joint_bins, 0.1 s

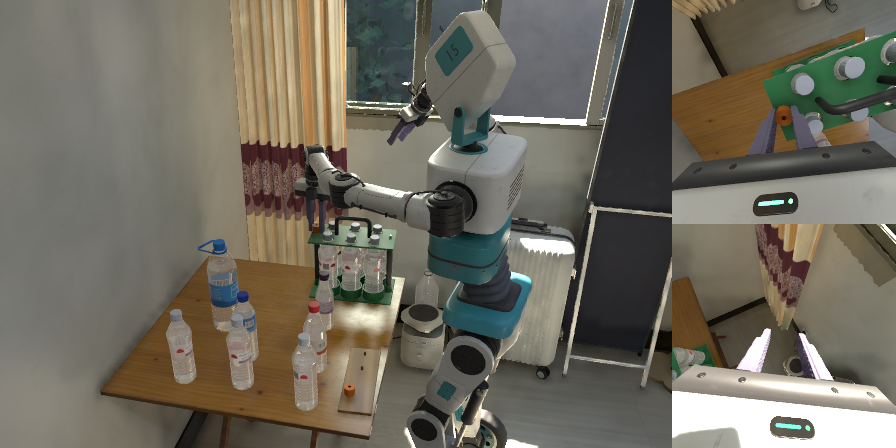R joints 152 -14 130 120 79 39 -76, 461 -464 1108, 54 -19 -82, -33 -94 0, 50. L joints 85 -9 -86 40 -97 89 -36, 565 -39 917, 0 0 -100, -100 -10 0, 27. Torso joints 384. Base. Camera -324 1529 1876, 41 -79 -46, -89 -46 -1

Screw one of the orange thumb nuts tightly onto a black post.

128 128 128 128 128 128 128 100 128 128 127 129 129 128 86 1 128 128 128 128
